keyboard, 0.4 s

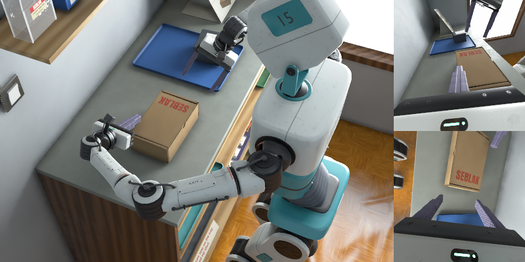R -7 1316 1320, -46 89 -3, -83 -42 37, 102. L -218 1339 1161, 43 41 80, 88 0 -47, 0. Base. Camera 2309, -1 77 64, 100 1 0

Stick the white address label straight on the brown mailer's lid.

R> d40 f1 w89 i6 e2 x31 L> d21 r3 s24 i1 q1 l1
